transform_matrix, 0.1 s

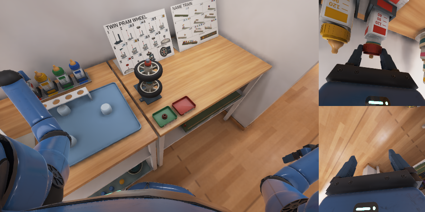R 367 -642 711, 0 0 -100, 0 100 0, 94. L 540 791 919, 47 67 -57, -82 57 0, 53. Base. Head 7 55. Camera 102 9 1447, 57 7 -82, 12 -99 0
right matrix: -1.000 0.000 -0.001 0.367 0.000 1.000 0.000 -0.642 0.001 0.000 -1.000 0.711; gripper: 0.094
left matrix: -0.325 -0.819 0.472 0.540 -0.469 0.574 0.671 0.791 -0.821 -0.003 -0.571 0.919; gripper: 0.053
base: 0.000 0.000 0.000
head: 0.124 0.959

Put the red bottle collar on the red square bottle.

right matrix: -1.000 0.000 0.000 0.367 0.000 1.000 0.000 -0.642 0.000 0.000 -1.000 0.710
left matrix: -0.325 -0.819 0.472 0.540 -0.470 0.573 0.671 0.790 -0.821 -0.004 -0.571 0.909; gripper: 0.044
